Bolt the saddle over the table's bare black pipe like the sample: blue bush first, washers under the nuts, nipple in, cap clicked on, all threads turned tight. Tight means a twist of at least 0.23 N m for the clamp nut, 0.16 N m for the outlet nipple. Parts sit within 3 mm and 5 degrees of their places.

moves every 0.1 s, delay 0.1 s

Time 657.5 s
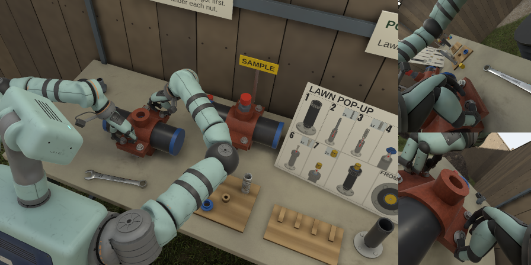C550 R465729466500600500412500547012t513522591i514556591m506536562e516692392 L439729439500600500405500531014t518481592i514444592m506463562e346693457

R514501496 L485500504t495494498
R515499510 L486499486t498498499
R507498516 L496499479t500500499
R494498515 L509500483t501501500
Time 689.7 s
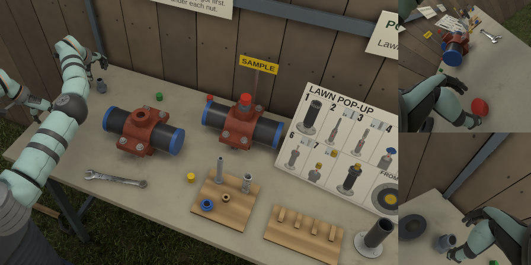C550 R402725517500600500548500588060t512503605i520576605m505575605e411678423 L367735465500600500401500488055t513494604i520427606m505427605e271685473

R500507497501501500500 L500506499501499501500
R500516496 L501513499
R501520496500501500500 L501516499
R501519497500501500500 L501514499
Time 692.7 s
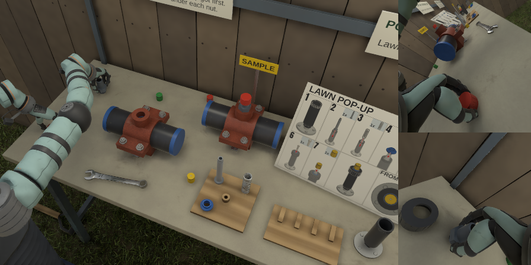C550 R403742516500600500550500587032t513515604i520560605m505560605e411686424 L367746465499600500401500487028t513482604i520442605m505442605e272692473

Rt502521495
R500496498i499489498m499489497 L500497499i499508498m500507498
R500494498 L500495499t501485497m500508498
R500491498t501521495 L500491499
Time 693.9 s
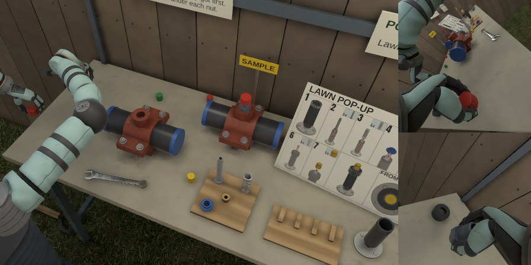C550 R392723500501600502510498600031t512516604i520559605m505559605e429674413 L350724472500600501401500487027t513482604i520442605m505442605e253678469

R477468467499474501500e515486484 L469466513
R478467468499475501500 L472469512
R478467467499475500500 L476473510
R479469468499475500500 L479478508
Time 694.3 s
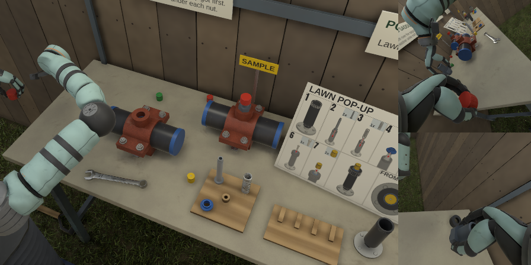C550 R382709486501600501472499596031t512516604i520559605m505559605e436667406 L337711477500600501401500487027t513482604i520442605m505442605e242672463

R480471471499477500500 L483481507
R482474474499479501500 L489487504
R484477477499482501500 L495493501
R487480481499485500500
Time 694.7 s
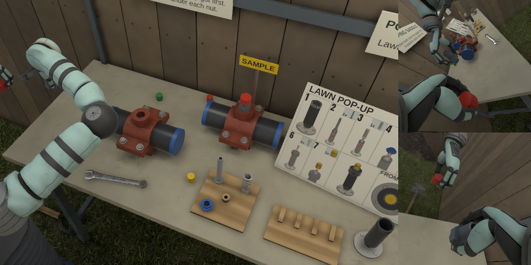C550 R374698475500600501444499583031t512516604i520559605m505559605e438665402 L332706480500600500401500487027t513482604i520442605m505442605e238670460

R489483484500487500500
R492488488500491501500
R497494494
hold
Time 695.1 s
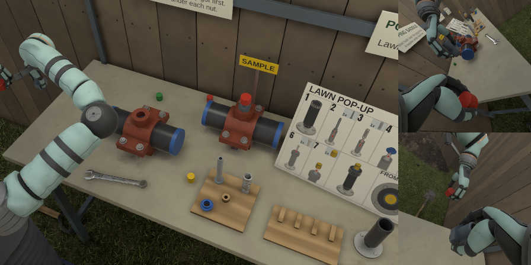C550 R371693470500600501433499575031t512516604i520559605m505559605e438664402 L332706480499600500401500487027t513482604i520442605m505442605e238670460

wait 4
R500499499
Lt501480494m500510496
hold
hold
B500498500
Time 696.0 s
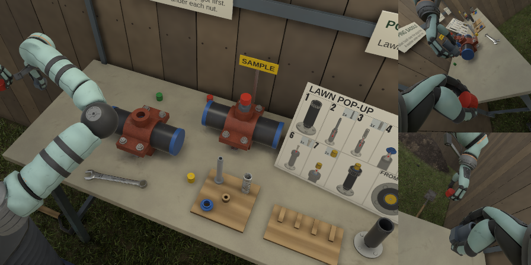C550 R371694471500600500434499575031t512516604i520559605m505559605e438664402 L332706480499600500401499487027t513482604i520442605m505442605e238670460

B502490500
B504479500
B506468500
B508458500
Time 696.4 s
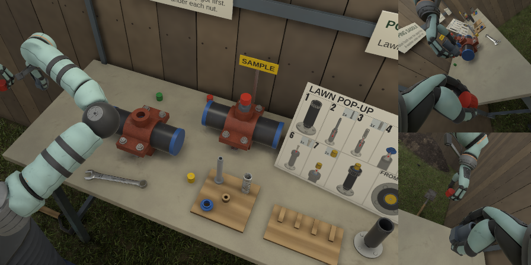C550 R376693469500600500433500575031t512516604i520559605m505559605e447664400 L337706478500600500401500487027t513482604i520442605m505442605e247670459

B509450500
B510444500
B511440499
B512437499
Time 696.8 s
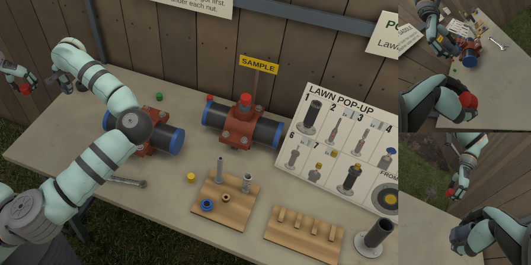C550 R400694464500600500434499575031t512516604i520559605m505559605e470664395 L361706473499600500401500487027t513482604i520442605m505442605e271670453

B512436500
B512437500
B511440499
B510445499
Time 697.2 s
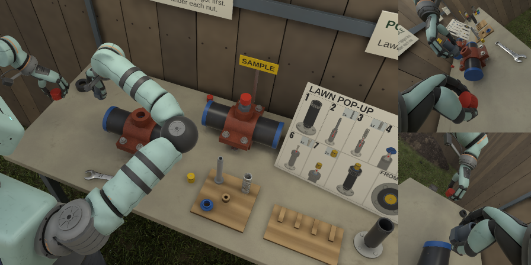C550 R425694459499600500434499575031t512516604i520559605m505559605e491664390 L385706468499600500401499487027t513482604i520442605m505442605e291670449

B509451500
B508459500
B506469500
B504480500
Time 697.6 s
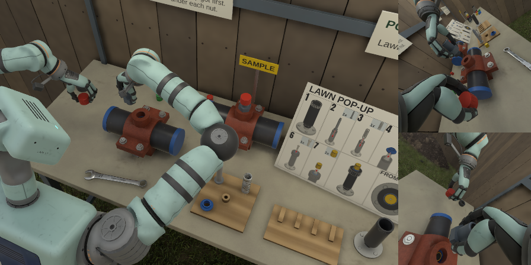C550 R449694453499600501434499575031t512516604i520559605m505559605e516664385 L410706462499600501401499487027t513482604i520442605m505442605e316670443

B502491500
hold
R496498500500500499500
hold
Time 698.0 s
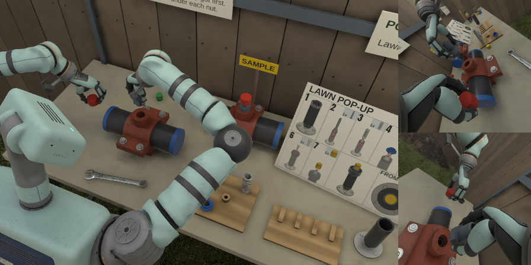C550 R452694453500600500434499575031t512516604i520559605m505559605e518664384 L412706462499600500401499487027t513482604i520442605m505442605e319670443

hold
hold
hold
hold
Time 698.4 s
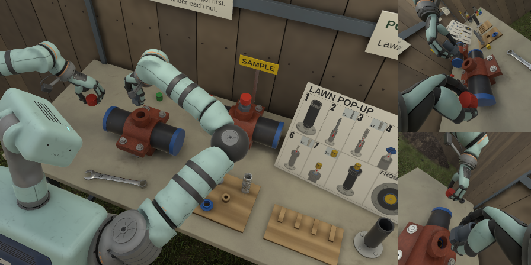C550 R452694453500600500434500575031t512516604i520559605m505559605e518664384 L413706462499600500401499487027t513482604i520442605m505442605e319670443

hold
R499506499
R500514500
R500516500 Lt500480494m500509497
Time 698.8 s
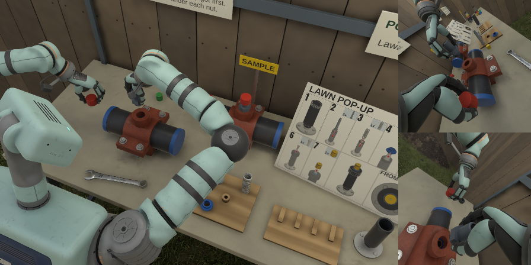C550 R451695453500600501434500575031t512516604i520559605m505559605e518664384 L412706462500600500401500487027t513482604i520442605m505442605e319670443

R500512499500499500500
R500506498
hold
hold
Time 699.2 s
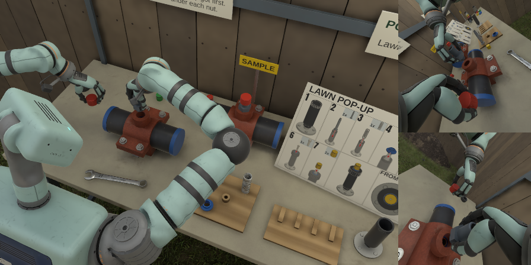C550 R451701453500600500433500574031t512516604i520559605m505559605e519668385 L412706462499600500401499487027t512482604i520442605m506442605e319670443

R500498499
hold
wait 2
R500504499
R500509499
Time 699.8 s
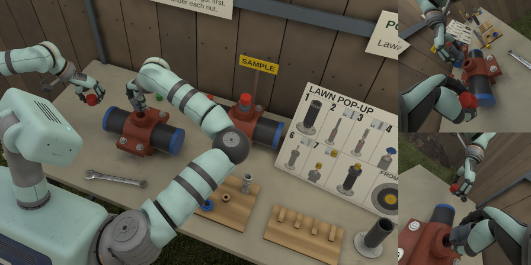C550 R451701453500600500433500574031t512516604i520559605m505559605e519668385 L412706462499600500401499487027t512482604i520442605m506442605e319670443

R500510498 Lt503480495m499510497
R500510498
R500509498
R500507499
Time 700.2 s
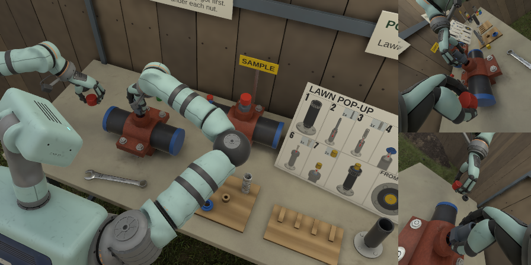C550 R451706453500600500433500574031t512516604i520559605m505559605e520671385 L412706462499600500401499487027t513482604i520442605m505442605e319670443

R500506499
R501504499
R501501499500501500500
Ri498489497m501490497
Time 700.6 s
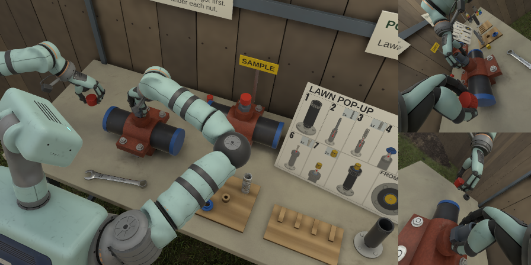C550 R451709453500600500433500574031t512516604i520560606m505559605e520672385 L412706462499600500401500487027t513482604i520442605m505442605e319670443

hold
hold
R500500498
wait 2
Rt501516497i499492498m499493498
Rt500505499i500497499m500497499
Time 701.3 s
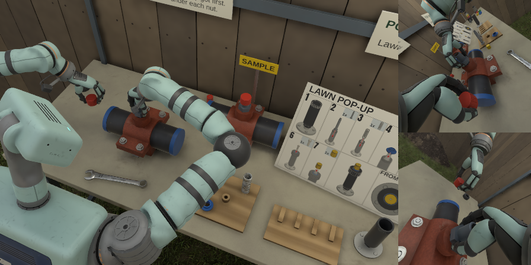C550 R451709453500600500434500575033t512515604i520561605m506560605e520672385 L412706462499600500401500487027t513482604i520442605m505442605e319670443

Rt500499500i500501500m500501500
Rt500499500i500501500
Rt500498500i500502500m500502500
Rt500498500i500502500m500502500
R501499499t500495500i500506500m500507500
Rt501496500i500506500
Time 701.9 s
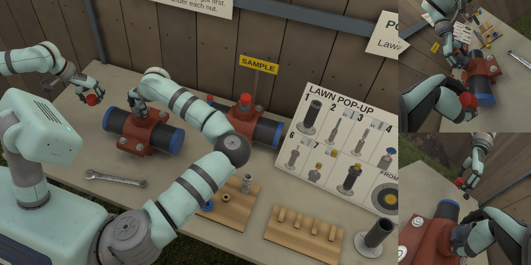C550 R451709453500600500434500575039t512512604i520564605m506564606e520672385 L412706462499600500401499487027t513482604i520442605m505442605e319670443

Rt501498500
hold
R499498497m499500500
R496498487 Lt501479494
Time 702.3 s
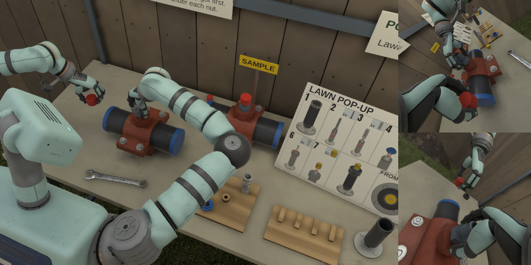C550 R451709453500600500434500575046t513510604i520568605m506568606e520672385 L412706462499600500401500487027t513482604i520442605m505442605e319670443

R496497480t500501500
R512497497
R525498518
R515499526m500495499
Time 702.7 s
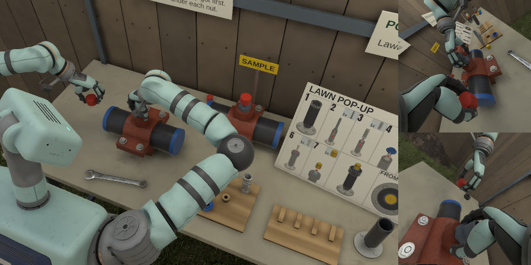C550 R455708453500600500434500575048t513511604i521572605m505570606e522672383 L412706462500600500401500487027t513482604i520442605m505442605e319670443

R494500520i499496500
R475499498
R469498478m500501500
R484498471m500501500
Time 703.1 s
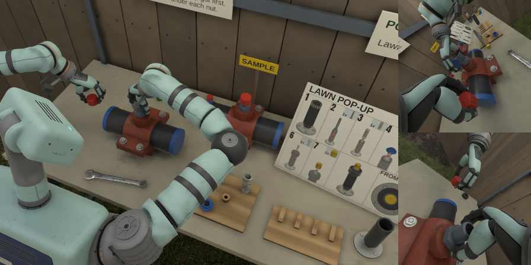C550 R448709454500600500434500575050t508505604i520568605m505568605e518671387 L413706462499600500401499487027t513482604i520442605m505442605e319670443

R506498477t505507500
R526499499t502503500
R532500520t500501500
R516500527499500500500m499495500
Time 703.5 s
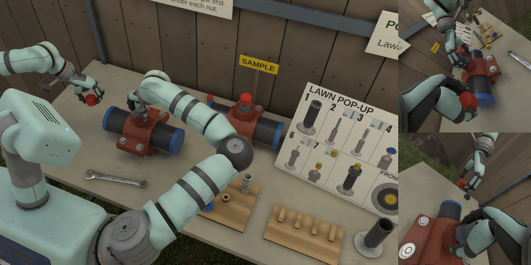C550 R455709453500600500433500575047t513511604i521572605m506571605e522673383 L412706462500600500401500487027t513482604i520442605m505442605e319670443

R494499521t500499500
R475498498m500499500
R469498477e496491502
R484498470e505491492
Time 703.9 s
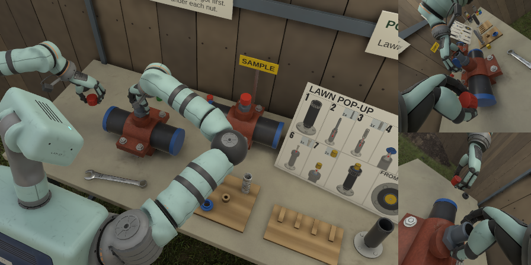C550 R448709454500600500434501575050t509505604i520568605m505568605e518671387 L413706462499600500401499487027t512482604i520442605m505442605e319670443

R507498477t505507501
R526499499t502503500
R531500520t500501500
R517500527
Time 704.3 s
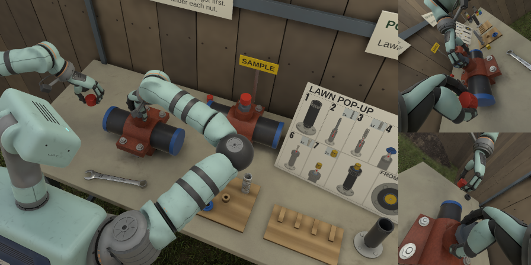C550 R455709453500600500433500575048t513511604i520571605m506571606e521672383 L412706462500600500401500487027t512482604i520442605m505442605e319670443

R494499521m499496499
R475498498m500499500
R468498477
R484498470
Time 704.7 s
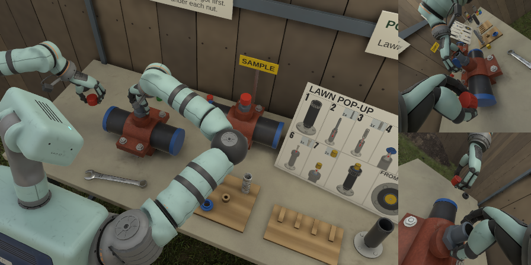C550 R448709454500600500434500575050t509505604i520568605m505568605e518671387 L413706462499600500401499487027t512482604i520442605m505442605e319669443

R507498477t505506501
R526499500
R532500521t501501500
R516500527
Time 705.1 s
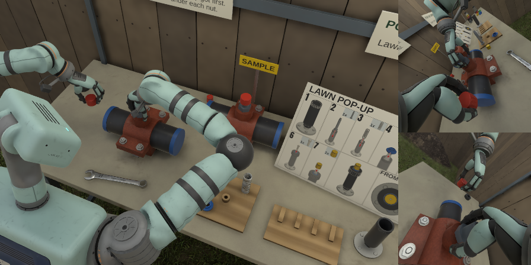C550 R455709453500600500433500575047t513511605i520571605m506571606e521672383 L412706462500600500401500487027t512482604i520442605m505442605e319670443

R494499519
R475498497t499499500
R468497477
R484497471t503502500
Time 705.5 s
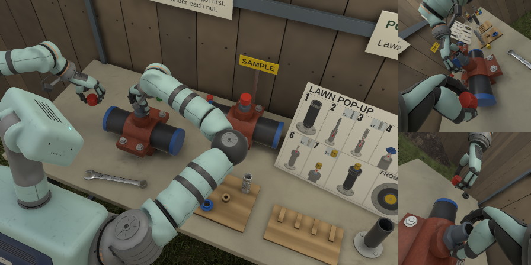C550 R448709454500600500434501575050t509505604i520568605m506568605e518671387 L413706462499600500401499487027t512482604i520442605m505442605e319669443

R507498477t505506500
R526500499t502503500
R532500521t500501500
R516500527
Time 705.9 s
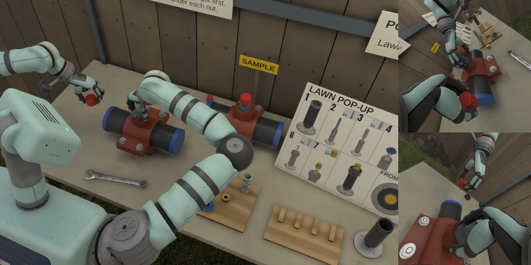C550 R455709453500600500433500575048t513511604i520571605m506571606e521672383 L412706462500600500401500487027t512482604i520442605m505442605e319670443

R493500520m499496499
R475498498m500499500
R469497477
R484497470t504502500e506493492
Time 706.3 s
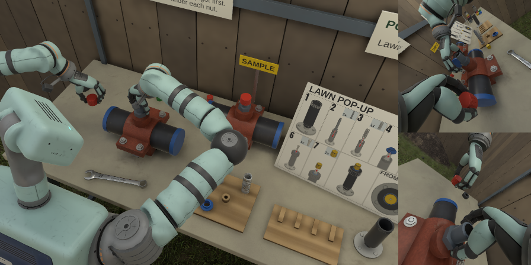C550 R448709454500600500434501575050t508505604i520568605m506568605e518671387 L413706462499600500401499487027t512482604i520442605m505442605e319669443

R507498477t505506500e513497485
R526499500e511505489
R532499521t500501500e503509499
R516500527
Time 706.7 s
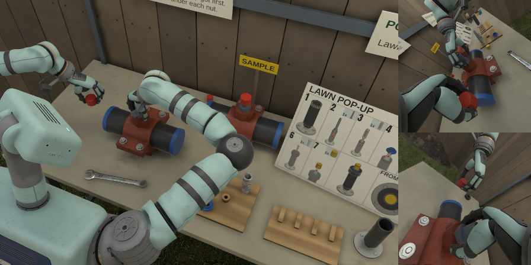C550 R455709453500600500433500575047t513511604i520571605m506571606e521672383 L412706462500600500401500487027t512482604i520442605m505442605e319670443

R493499519m499497499
R474498497
R469498477
R485498470
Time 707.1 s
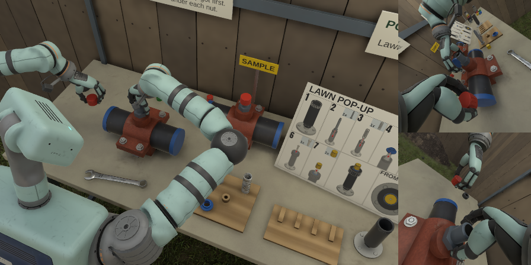C550 R448709454500600500434501575050t509506604i520568605m505568605e518670387 L413706462499600500401499487027t512482604i520442605m505442605e319670443

R507498477t505506501
R525499500
R531499521t501501500
R517500527m499495500
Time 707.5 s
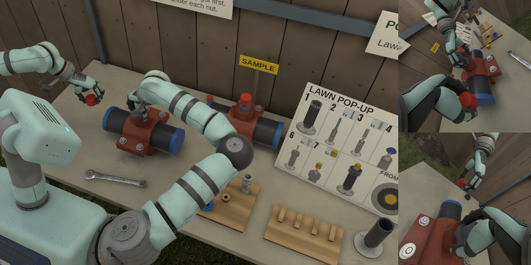C550 R453709451500600500433500575048t513511605i520570605m506573605e521671383 L412706462500600500401500487027t512482604i520442605m505442605e319670443

R494500520t500499500
R474498498
R468497477
R484498470t503503500
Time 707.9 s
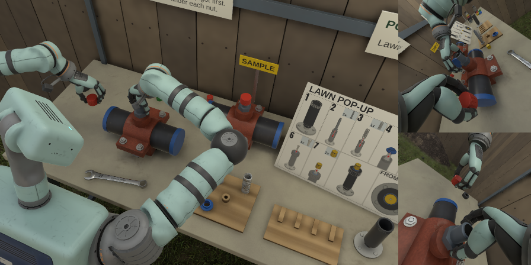C550 R450709456500600499434501575050t508505604i520568605m505568605e518672387 L413706462499600500401499487027t512482604i520442605m505442605e319670443

R507498477t505507500
R526499499t501503500
R532500520t500501500
R517500527
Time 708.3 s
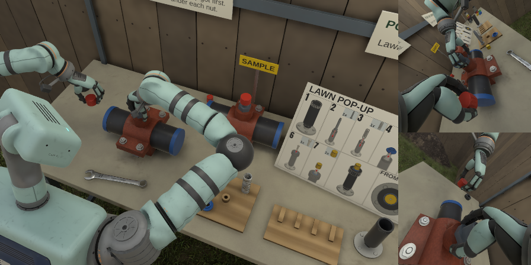C550 R455709453500600500433500575047t513511604i520571605m506571606e522672383 L412706462500600500401500487027t512482604i520442605m505442605e319670443

R494499520
R474498498e488493511
R468498477
R485498470 Li499510498m500510496
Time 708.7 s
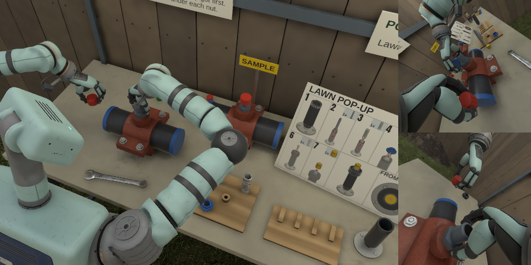C550 R448710454500600500434500575050t508505604i520568605m505568605e518670387 L413706462499600500401499487027t512482604i520442605m505442605e319669443

R507498477t505506500
R526499500
R532500521t501500500
R516500527
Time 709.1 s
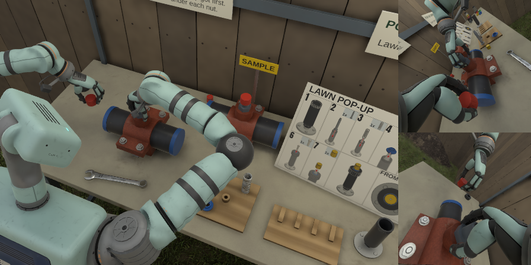C550 R455709453500600500433500575047t513511604i520571605m506571606e521671383 L412706462500600500401500487027t513482604i520442606m505442605e319670443

R496499522
R491498511
R495498502
hold
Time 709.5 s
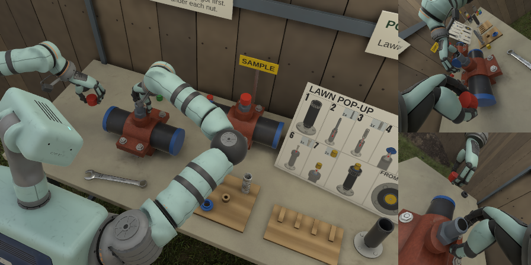C550 R453709459500600499434501575045t513510604i520568605m505568605e518672387 L412706462499600500401500487027t513482604i520442606m505442605e319669443

hold
hold
hold
R484498485
